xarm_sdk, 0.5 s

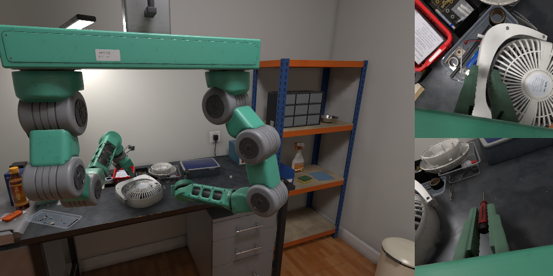R 389 -182 43, 89 -17 -43, -19 -98 0, 14. L 516 52 100, 31 -33 -89, -89 -44 -14, 20. Base. Camera -687 95 623, 90 -35 -27, -36 -93 0
right.set_servo_cartesian([389.4, -181.7, 42.8, -179.5, -64.5, -11.3])
right.set_gripper_position(113)
left.set_servo_cartesian([516.4, 52.2, 99.9, -170.8, -25.6, -67.5])
left.set_gripper_position(163)
base.move(0.0, 0.0, 0.0)

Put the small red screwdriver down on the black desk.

right.set_servo_cartesian([385.8, -181.2, 28.0, -179.5, -64.5, -11.3])
right.set_gripper_position(107)
left.set_servo_cartesian([516.3, 52.6, 100.1, -170.7, -25.6, -67.7])
base.move(0.0, 0.1, 0.0)
